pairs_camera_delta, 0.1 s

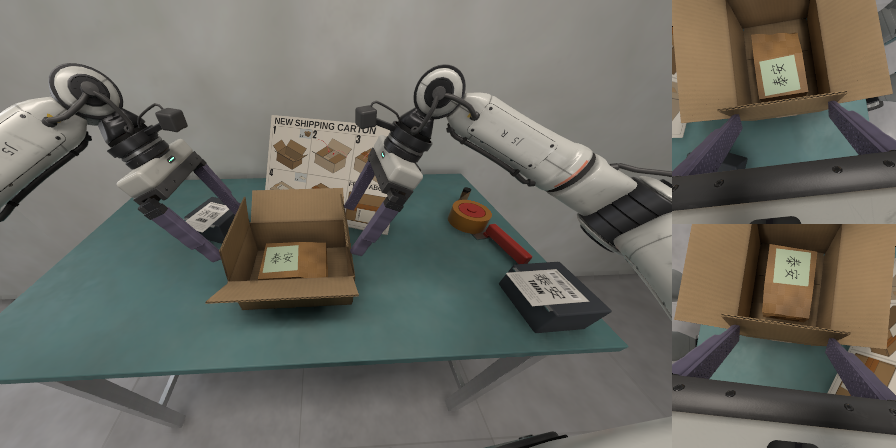R 38 0 462, -40 71 58, -5 -65 75, 128. L -221 9 451, 40 68 61, 6 65 -76, 128. Base. Camera 1285, 0 -76 -65

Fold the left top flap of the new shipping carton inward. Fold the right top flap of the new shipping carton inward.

R: position x=-31 y=+10 z=+7 rotation rx=+0.0 ry=-0.3 rz=+0.4 | L: position x=+31 y=+8 z=+9 rotation rx=+0.0 ry=+0.4 rz=+0.0 | base forward=+0 left=+0 turn_left=+0.0
